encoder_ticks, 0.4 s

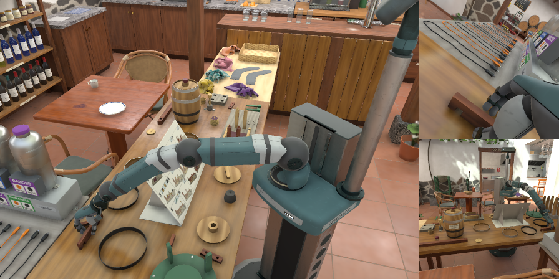R joints 37 84 43 15 15, 691 -438 34, 11 11 -99, 66 -75 0, 32, tips 15 23 124, 21 70 126, 4 70 125. Torso joints 758. Base. Camera 765 499 1049, -48 -66 -57, -81 59 0
2463,3002,2539,2222,2218,32,15,23,124,21,70,126,4,70,125,758,0,0,2048

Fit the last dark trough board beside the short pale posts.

2464,3001,2541,2221,2217,21,15,29,124,21,64,126,4,65,125,758,0,0,2048
